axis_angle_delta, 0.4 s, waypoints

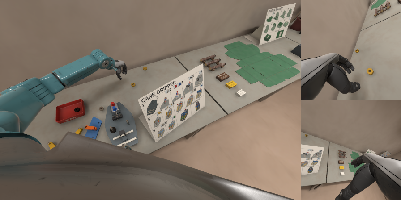R 426 -362 1298, 0 0 -100, 100 0 0, 96, tips 15 -12 123, 21 106 124, 4 106 125. L 577 336 902, 0 0 -100, -100 5 0, 40, tips 15 -20 124, 24 -74 125, 7 -75 126. Base. Head 15 57. Camera 111 19 1426, 52 14 -84, 26 -97 0

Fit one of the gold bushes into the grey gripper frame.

right position: 0.0 -0.1 0.0
left position: 0.5 -0.5 -4.8; rotation: 0.01 0.01 1.00 1.2; gripper: 4.7; thumb: 0.1 0.4 0.0; index: 0.0 -0.3 0.0; middle: 0.0 -0.3 0.0
base: 0.0 0.0 0.0
head: -0.1 0.0
